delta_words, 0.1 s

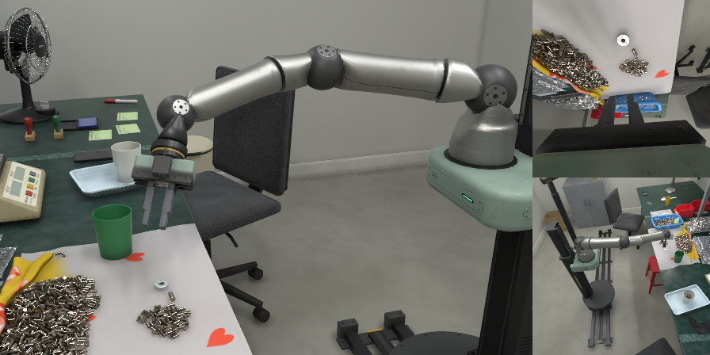R -204 489 988, -12 70 -70, 99 10 -7, 21. Base. Camera 638, 0 38 93, 100 0 0

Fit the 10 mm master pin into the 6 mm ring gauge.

R right 9 up 1 near 1 tipnear 1 ccw 9 tipleft 2
